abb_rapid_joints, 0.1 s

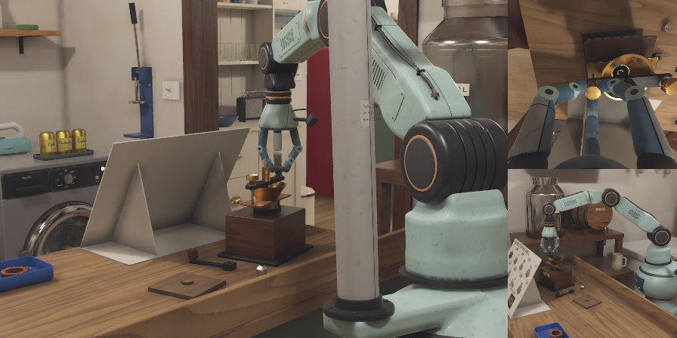R joints 6 45 59 0 71 -94, 637 -71 191, 1 -1 -100, 4 100 -1, 19, tips 0 -18 146, 16 9 146, -14 8 146. Torso joints 312. Base. Camera -766 710 457, 88 -45 -17, -46 -89 -1
MoveAbsJ [6.2,44.7,58.5,0.2,71.4,-94.1], vmax, fine, tool0;
g_MoveTo 19.3;
Set_thumb [0.0,-17.8,146.1];
Set_index [16.4,8.8,146.0];
Set_middle [-14.4,7.9,146.0];
Set_torso [312.0];
Set_base [0.0,0.0,0.0];

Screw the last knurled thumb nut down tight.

MoveAbsJ [6.0,44.7,58.4,0.0,71.7,-65.8], vmax, fine, tool0;
g_MoveTo 4.5;
Set_thumb [0.0,-6.9,141.2];
Set_index [1.7,1.0,139.1];
Set_middle [-1.2,0.3,139.0];
